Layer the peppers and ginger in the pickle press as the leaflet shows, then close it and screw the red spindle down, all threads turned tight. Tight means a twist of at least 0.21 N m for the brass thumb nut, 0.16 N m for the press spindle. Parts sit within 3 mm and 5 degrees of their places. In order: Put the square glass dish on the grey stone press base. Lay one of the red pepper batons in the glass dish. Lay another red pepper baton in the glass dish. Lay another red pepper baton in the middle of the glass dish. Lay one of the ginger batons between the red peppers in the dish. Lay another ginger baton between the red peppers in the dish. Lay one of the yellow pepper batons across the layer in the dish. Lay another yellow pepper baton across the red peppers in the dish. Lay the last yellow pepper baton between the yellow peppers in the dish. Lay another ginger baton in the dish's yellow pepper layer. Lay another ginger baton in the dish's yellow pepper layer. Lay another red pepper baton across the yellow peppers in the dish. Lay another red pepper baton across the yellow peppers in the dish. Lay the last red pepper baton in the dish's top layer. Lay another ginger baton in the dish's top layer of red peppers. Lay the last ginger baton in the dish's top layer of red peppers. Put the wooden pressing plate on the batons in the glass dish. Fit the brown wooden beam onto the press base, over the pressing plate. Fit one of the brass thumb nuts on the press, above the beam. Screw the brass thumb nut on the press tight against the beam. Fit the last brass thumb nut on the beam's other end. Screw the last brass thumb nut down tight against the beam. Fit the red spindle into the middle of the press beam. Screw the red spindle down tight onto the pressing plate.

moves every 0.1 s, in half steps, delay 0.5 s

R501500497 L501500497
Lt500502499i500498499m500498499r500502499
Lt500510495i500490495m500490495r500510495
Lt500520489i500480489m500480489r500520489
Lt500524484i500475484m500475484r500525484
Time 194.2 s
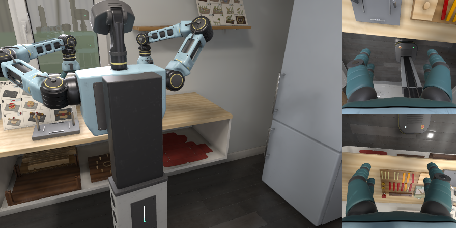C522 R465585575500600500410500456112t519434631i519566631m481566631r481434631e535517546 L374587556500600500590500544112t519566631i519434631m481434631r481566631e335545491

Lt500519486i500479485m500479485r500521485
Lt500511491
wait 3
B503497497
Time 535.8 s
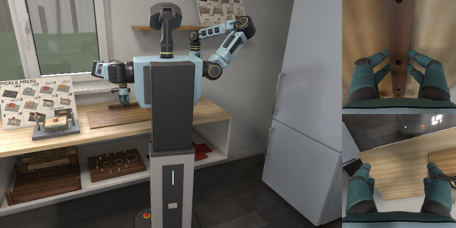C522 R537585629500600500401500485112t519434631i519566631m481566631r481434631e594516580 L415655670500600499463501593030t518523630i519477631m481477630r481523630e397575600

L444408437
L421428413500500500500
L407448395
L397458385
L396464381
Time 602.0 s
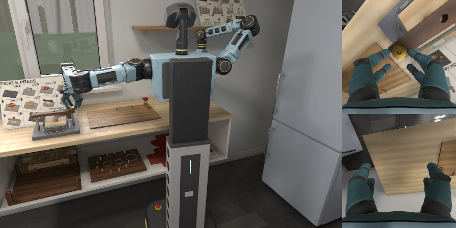C522 R550585654500600500403500477112t519434631i519566631m481566631r481434631e611516609 L354628592500600500404500528036t518526631i519474631m481474631r481526631e395574527

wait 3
L504500499
L504500499501500502500t500495500i500506500m500505500r500495500
Lt500489500i500512500m500511500r500489500
Lt500491500i500509500m500509500r500491500
Lt500493498i500511497m500511497r500489497
Lt500483492i500527487m500525488r500475488
Lt500472484i500541473m500536475r500464475
L504498499502502499500t500471484i500542471m500532476r500468476
L506496498500516500500t500469483i500544469m500528479r500472479
L508496497500530500500i500544470m500527480r500473480
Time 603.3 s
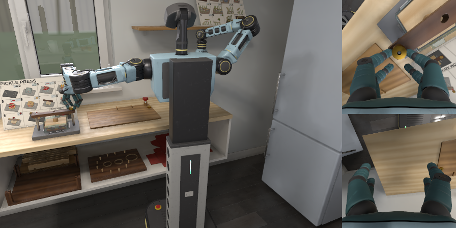C522 R550585654500600500403500477112t519434631i519566631m481566631r481434631e611516609 L354628592500600500404500528024t518520632i519480632m481482631r481518631e395574527

L509496497500542500500
L511496494500550500500
L511496494501552502500e506506492
L511496494501550502500
L509496495501538502500
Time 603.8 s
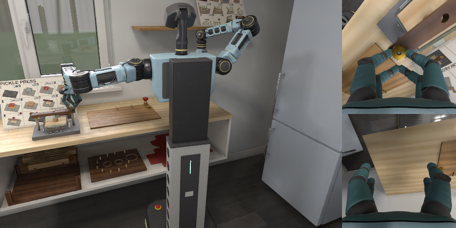C522 R549585654500600500403500477112t519434631i519566631m481566631r481434631e611516609 L354629592500600500404500529021t518518630i519482631m481495625r481505625e395574527

hold
L506496498500510500500
L504496499
hold
hold
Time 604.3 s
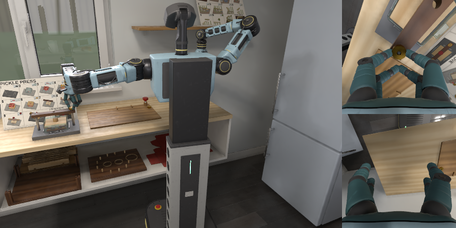C522 R549585654500600500403500477112t519434631i519566631m481566631r481434631e611516609 L355629591500600500419500559021t518518630i519481631m481495625r481505625e396574526

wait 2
L505496496500516500500
L507496496500532500500
L508496493500544500500
L508496493501550502500
L508496491501552502500
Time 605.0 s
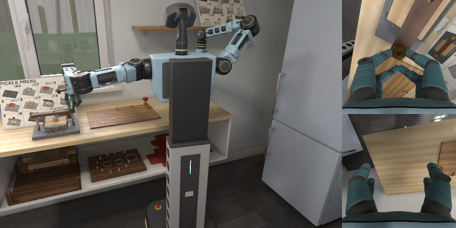C522 R549585654500600500403500477112t519434631i519566631m481566631r481434631e611516609 L356629591500600500423500564021t518518630i519481631m481495625r481505625e396574526

L508496491501550502500e506504492
L506496494500538500500
hold
hold
hold
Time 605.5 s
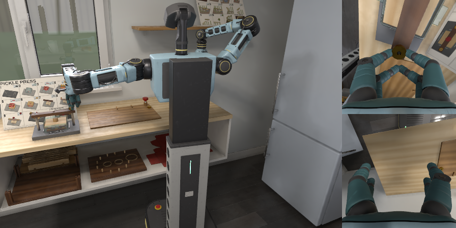C522 R549585654500600500403500477112t519434631i519566631m481566631r481434631e611516609 L357629590500600500442500581020t518518630i519481631m481495625r481505625e397574524

hold
hold
Lt500470485i500544469
hold
hold
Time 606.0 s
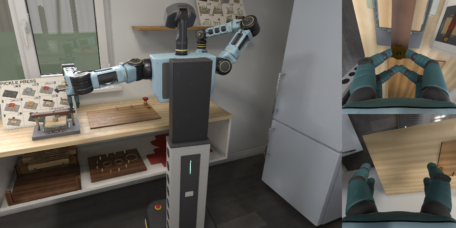C522 R549585654500600500403500477112t519434631i519566631m481566631r481434631e611516609 L357629589501600500456500590021t518518630i519481631m481495625r481505625e397574524

L504494499
hold
hold
L505494496501516502500
L504494494501532502500
L506494492501546502500
L506494492501550502500
L506496492500552500500e504504494
L506496492500550500500
L504494494500538500500
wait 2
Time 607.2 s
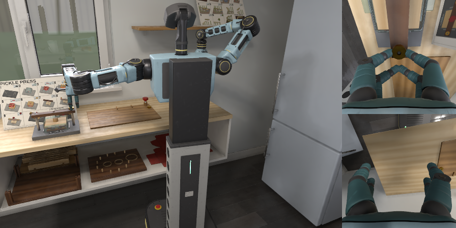C522 R549585654500600500403500477112t519434631i519566631m481566631r481434631e611516609 L357628588500600500473500596021t518518630i519481631m481495625r481505625e397574523

hold
L504494499501502502500
hold
hold
L503494497501516502500
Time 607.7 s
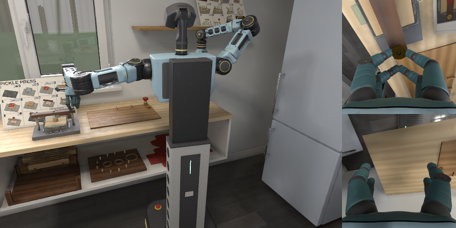C522 R549585654500600500403500477112t519434631i519566631m481566631r481434631e611516609 L357628587501600500496500600020t518518630i519481631m481495625r481505625e398574523

L502494495500532500500
L504494492500546500500
L501494491500552500500
L501496491501554502500e504504494
L501496491501550502500
L502494493501538502500
hold
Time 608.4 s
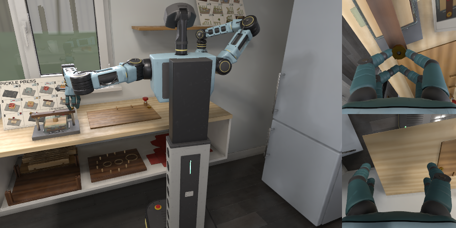C522 R549585654500600500403500477112t519434631i519566631m481566631r481434631e611516609 L357628587501600500505500600020t518518630i519481631m481495625r481505625e398574522

hold
hold
hold
hold
hold
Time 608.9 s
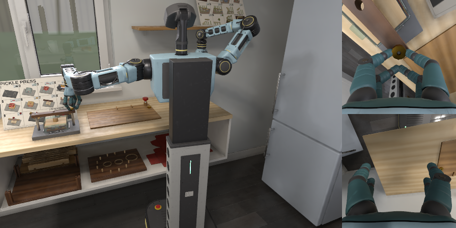C522 R549585654500600500403500477112t519434631i519566631m481566631r481434631e611516609 L357629586500600500535500594020t519518630i519481631m481495625r481505625e399574521

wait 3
L501492497502518499500
L501492496502532499500
L500492494502546499500i500544468
L499494492501552502500
L497494492501554502500e504502494
L498494494501552502500
L499494496501540502500
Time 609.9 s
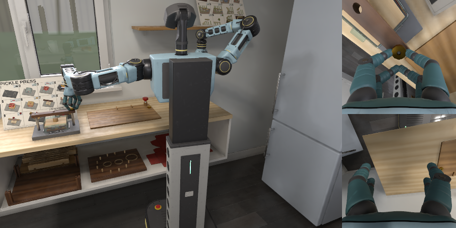C522 R549585654500600500403500477112t519434631i519566631m481566631r481434631e611516609 L357628585501600500540500592020t519518630i519481631m481495625r481505625e399574521

L501494497
hold
hold
hold
hold
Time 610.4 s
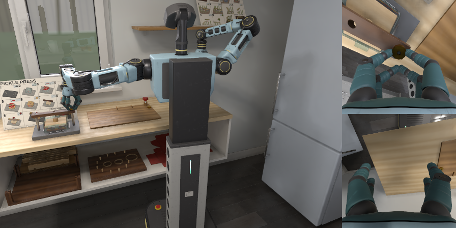C522 R549585654500600500403500477112t519434631i519566631m481566631r481434631e611516609 L356628584501600500566500575021t519518630i519481631m481495625r481505625e399574521

L502494499502510499500
L501494497502520499500
L501494496500528500500
L501494496500530500500
L501494497501524502500
hold
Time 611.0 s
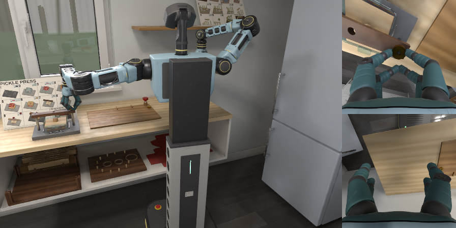C522 R549585654500600500403500477112t519434631i519566631m481566631r481434631e611516609 L356628584500600500571500570021t519518630i519481631m481495625r481505625e399574521

hold
hold
hold
Lt499477490i500536478m500522486r500478486
Lt500492497i500514495m500508496r500492496
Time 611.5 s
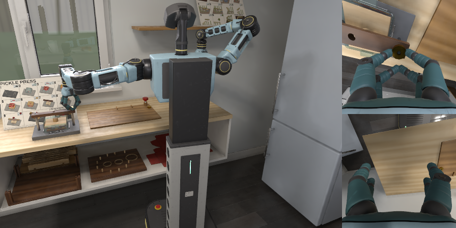C522 R549585654500600500403500477112t519434631i519566631m481566631r481434631e611516609 L356628583501600499580500560021t519518630i519481631m481495625r481505625e399573521

Lt500501500i500499500m500499500r500501500
Lt500503500i500497500m500497500r500503500
Lt500505500i500496500m500495500r500505500
Lt499508501i500495500m500487503r500513503
Lt499505500i500495499m500485504r500514504
Lt499502500i500497499m500486504r500514504
L501498497i500499500m500491503r500509503
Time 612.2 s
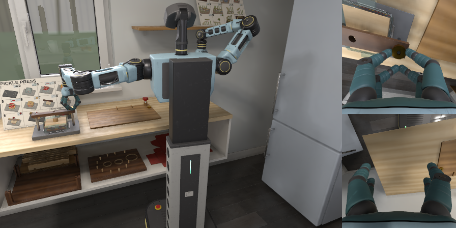C522 R550585654500600500403500477112t519434631i519566631m481566631r481434631e611516609 L356628583500600500582500558025t520520630i519479631m481494626r481507626e399573521

L501490497m500494502r500506502
L501480497
L502466499i500501500
L504454499t500496500i500505500m500505500r500495500e499504503
L504454499m500505500r500495500
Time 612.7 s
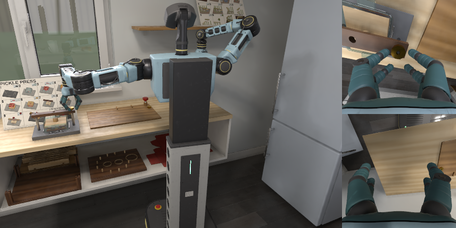C522 R550585654500600500403500477112t519434631i519566631m481566631r481434631e611516609 L356628584500600500582500557037t519526631i519473631m481479630r481521630e399573521

L504458499i500505500m500505500
L503472497t500500501i500501500m500501500r500499500
L502484499t500493499i500511497m500511497r500489497
Lt500498500i500502500m500501500r500499500
Lt500493498i500511497m500512497r500489497
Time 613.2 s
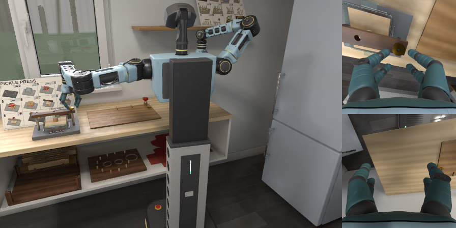C522 R550585654500600500403500477112t519434631i519566631m481566631r481434631e611516609 L355623583500600500582500557033t519524631i519475631m481476631r481523631e399573521

Lt500501500i500497501m500496501r500504501
Lt500501501i500497501
hold
hold
Lt500501500
